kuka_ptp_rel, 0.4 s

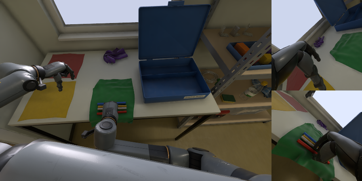R joints 20 4 -85 100 -32 -86 76, 342 182 821, 25 3 -97, 93 26 25, 19, tips 17 29 124, 25 65 125, 6 65 125, -13 40 67. L joints -48 75 26 129 74 -28 3, 447 413 932, 22 -11 -97, -94 26 -24, 55, tips 9 28 114, 24 -50 122, 6 -36 73, -12 -33 67. Torso joints 654. Base. Head 10 56. Camera 120 12 1397, 55 10 -83, 17 -99 0

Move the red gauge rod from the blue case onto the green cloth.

R: PTP_REL {A1 0.06, A2 1.34, A3 -1.16, A4 0.50, A5 -2.77, A6 1.66, A7 2.24}
R: GRIP(22.9)
L: GRIP(54.2)
